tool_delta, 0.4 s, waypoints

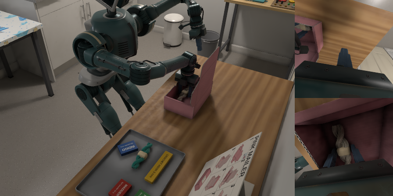R 197 864 1115, -1 100 0, 85 0 -53, 44. L 288 708 1317, 22 96 -14, 52 0 85, 0. Base. Camera 1682, 0 63 78, 100 0 0

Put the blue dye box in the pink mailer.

R488498422500500499500 L500499500 B500500500
